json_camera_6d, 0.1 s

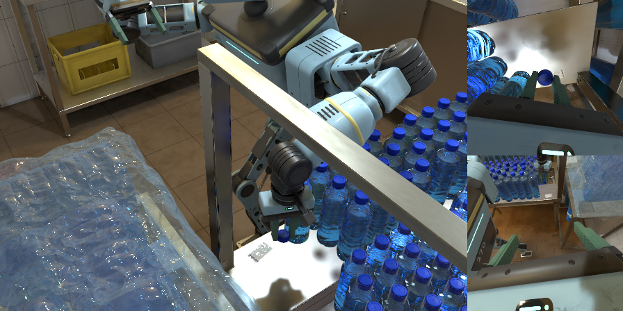R -241 -325 1281, 50 86 -11, -75 37 -55, 110. L 113 177 1085, 1 77 64, -98 13 -15, 29. Camera 949, -1 -76 -65
{"right": {"position": [-0.241, -0.325, 1.281], "rotation": [0.433, -0.362, -0.826, -0.748, 0.366, -0.553], "gripper": 0.110}, "left": {"position": [0.113, 0.177, 1.085], "rotation": [0.199, 0.630, -0.751, -0.980, 0.132, -0.149], "gripper": 0.029}}

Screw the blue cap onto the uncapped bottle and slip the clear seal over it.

{"right": {"position": [-0.241, -0.325, 1.281], "rotation": [0.433, -0.362, -0.826, -0.749, 0.366, -0.553], "gripper": 0.110}, "left": {"position": [0.112, 0.129, 1.045], "rotation": [0.302, 0.618, -0.726, -0.953, 0.200, -0.227], "gripper": 0.024}}
